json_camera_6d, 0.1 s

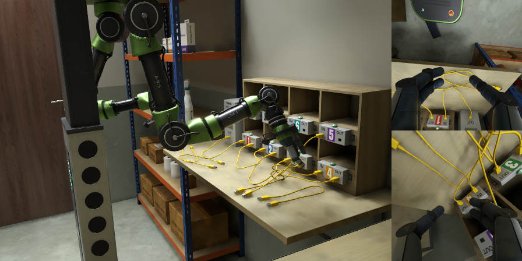R 365 94 1210, 58 73 36, 18 -55 82, 47, tips 0 -32 146, 12 31 146, -12 31 147. L -135 47 1652, 29 90 33, -42 -19 89, 46, tips 0 32 145, 12 -32 146, -12 -31 146. Base. Camera 1402, -5 -97 -23
{"right": {"position": [0.365, 0.094, 1.210], "rotation": [-0.792, 0.415, 0.448, 0.178, -0.545, 0.819], "gripper": 0.047, "thumb": [0.000, -0.032, 0.146], "index": [0.012, 0.031, 0.146], "middle": [-0.012, 0.031, 0.147]}, "left": {"position": [-0.135, 0.047, 1.652], "rotation": [-0.858, 0.399, -0.322, -0.422, -0.192, 0.886], "gripper": 0.046, "thumb": [0.000, 0.032, 0.145], "index": [0.012, -0.032, 0.146], "middle": [-0.012, -0.031, 0.146]}, "base": [0.000, 0.000, 0.000]}

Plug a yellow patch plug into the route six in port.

{"right": {"position": [0.326, 0.087, 1.214], "rotation": [-0.543, 0.344, 0.766, 0.389, -0.705, 0.593], "gripper": 0.046, "thumb": [0.000, -0.032, 0.146], "index": [0.012, 0.032, 0.147], "middle": [-0.012, 0.031, 0.147]}, "left": {"position": [-0.135, 0.047, 1.652], "rotation": [-0.858, 0.399, -0.322, -0.422, -0.192, 0.886], "gripper": 0.047, "thumb": [0.000, 0.033, 0.145], "index": [0.012, -0.032, 0.146], "middle": [-0.012, -0.031, 0.146]}, "base": [0.000, 0.000, 0.000]}
